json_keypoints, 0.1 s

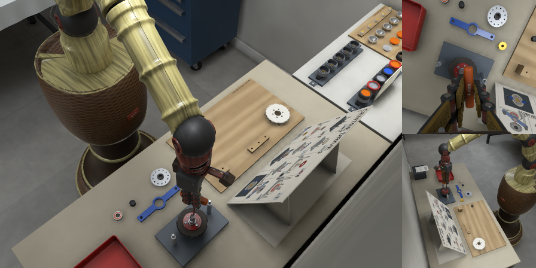R 671 -212 195, 0 -1 -100, -26 97 -1, 14. Base. Camera 908 -507 1039, -34 45 -83, 79 61 1
{"arm": {"points": [671.0, -211.2, 315.5, 675.7, -228.6, 195.6, 666.7, -195.3, 195.4]}, "base": [0.0, 0.0, 0.000]}

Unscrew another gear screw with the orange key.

{"arm": {"points": [670.3, -211.2, 313.7, 675.1, -220.6, 193.8, 665.9, -202.9, 193.7]}, "base": [0.0, -0.1, 0.000]}
